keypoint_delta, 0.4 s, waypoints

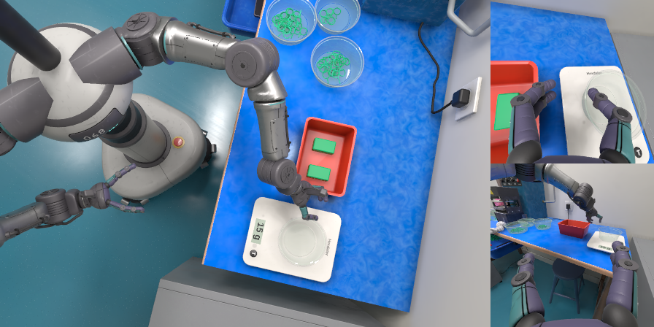R -231 898 72, 97 7 23, 23 -11 -97, 83, tips 0 -50 96, 8 49 97, -8 49 97. L 174 957 32, 61 68 -40, -41 -17 -90, 36, tips 0 24 96, 8 -24 96, -8 -23 97. Camera 1056, 1 99 14, 100 -1 0

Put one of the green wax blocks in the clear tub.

R500500500 L527496559489534530474531553t500504500i500497500m500496500
